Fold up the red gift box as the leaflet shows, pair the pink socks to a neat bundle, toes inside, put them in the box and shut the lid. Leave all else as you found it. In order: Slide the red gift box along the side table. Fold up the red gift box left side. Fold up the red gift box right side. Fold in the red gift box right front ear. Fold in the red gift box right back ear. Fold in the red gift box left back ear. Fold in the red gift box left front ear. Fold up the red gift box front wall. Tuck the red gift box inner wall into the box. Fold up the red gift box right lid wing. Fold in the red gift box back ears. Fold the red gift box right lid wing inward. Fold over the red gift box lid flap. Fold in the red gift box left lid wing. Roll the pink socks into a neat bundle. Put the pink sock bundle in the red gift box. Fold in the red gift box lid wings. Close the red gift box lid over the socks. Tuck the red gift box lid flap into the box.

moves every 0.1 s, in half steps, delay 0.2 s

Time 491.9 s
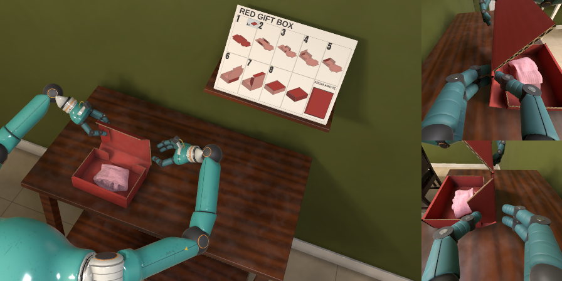C548 R495826520421550536536490593035t500473646i512526647m488526647e531829432 L444827541583549475465512407002t500511643i512493645m488492645e350829505

R494500500
R492500500
R491500502
R493500502
R493500502
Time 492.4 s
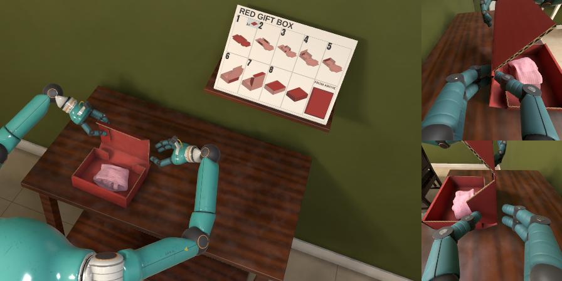C548 R493827520421550536536490593036t500473645i512526647m488526647e531830432 L444827541583549475465512407002t500511643i512493645m488492645e350829505

R491500502
R489500501
R489500503
R486500504
R482500505 Lt500486494m500515492
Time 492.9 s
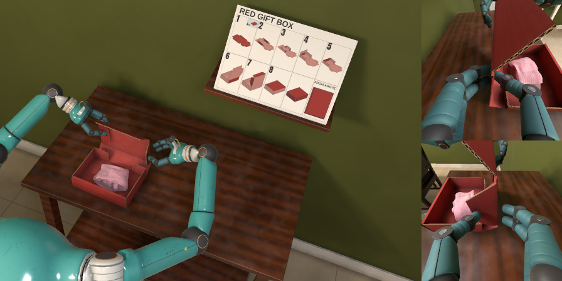C548 R491827520421550536536490593036t500473646i512526647m488526647e531831432 L444827541583549475465512407002t500511643i512493645m488492645e350829505

R479500506 Lt500483492i500517491m500517491
R476500510 Lt500480490i500519489m500520489
R476500511 Lt500477488i500521488m500522488
R483500507
R493500504 Li500522488
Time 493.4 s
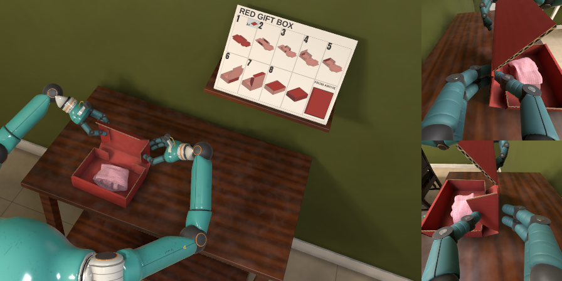C548 R486827522421550535535490593036t500473645i512526647m488526647e529831434 L444827541583549475465512407001t500511643i512493645m488493645e350829505

hold
hold
R495500503t500504500i500496500m500496500
R490500505t500505500i500495500m500495500
R487500509t500505500i500495500e499496504
